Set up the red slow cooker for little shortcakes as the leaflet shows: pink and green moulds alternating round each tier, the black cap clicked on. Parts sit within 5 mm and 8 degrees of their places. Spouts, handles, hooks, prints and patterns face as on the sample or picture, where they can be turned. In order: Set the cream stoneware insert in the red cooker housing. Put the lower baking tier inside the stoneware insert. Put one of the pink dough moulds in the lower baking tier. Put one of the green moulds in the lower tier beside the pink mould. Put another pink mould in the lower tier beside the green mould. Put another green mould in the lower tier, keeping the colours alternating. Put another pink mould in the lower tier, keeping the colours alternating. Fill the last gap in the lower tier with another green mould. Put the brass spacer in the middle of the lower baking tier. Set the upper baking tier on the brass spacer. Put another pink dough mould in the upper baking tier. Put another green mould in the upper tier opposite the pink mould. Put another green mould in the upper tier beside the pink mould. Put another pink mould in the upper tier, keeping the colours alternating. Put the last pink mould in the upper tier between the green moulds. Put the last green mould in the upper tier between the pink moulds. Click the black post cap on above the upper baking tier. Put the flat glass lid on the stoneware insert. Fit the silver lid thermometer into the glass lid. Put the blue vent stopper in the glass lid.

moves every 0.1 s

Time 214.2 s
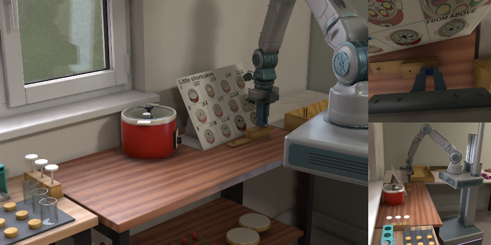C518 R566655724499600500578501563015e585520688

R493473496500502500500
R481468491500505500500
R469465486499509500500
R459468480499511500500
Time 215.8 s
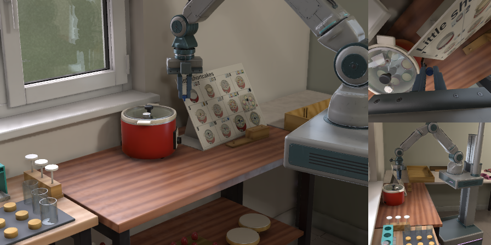C518 R495624698499600500600501509015e554514655

R446496498500511500500
R449498501500510500500
R455500503500509501500
R466501504500507501500
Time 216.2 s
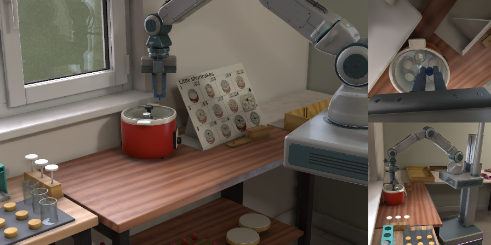C518 R476623699499600500600501495015e543525654

R476501502500505501500
R487501502
R493501502500502500500
R498500501500501500500
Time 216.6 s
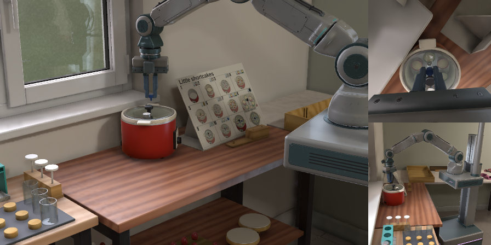C518 R470623700499600500600501491015e539531655

hold
hold
R500500500
hold
R500503500500500500490
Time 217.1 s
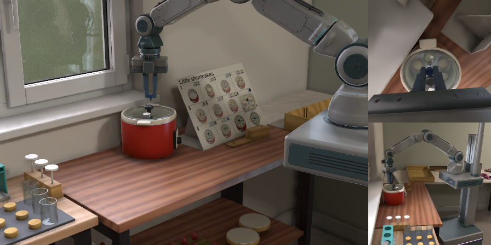C518 R470623700499600500600501491015e539531655

R500509500
R500514500
R500515500500500500493
R500514501500500500493
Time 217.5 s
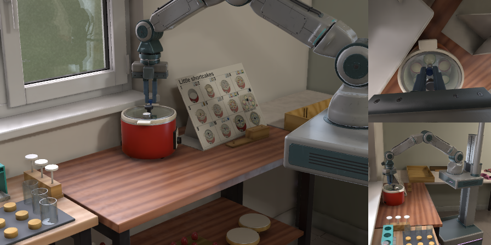C518 R470628700499600500600501491013e538533656

R500512500500500500493
R500512500
R501512499
R501513500
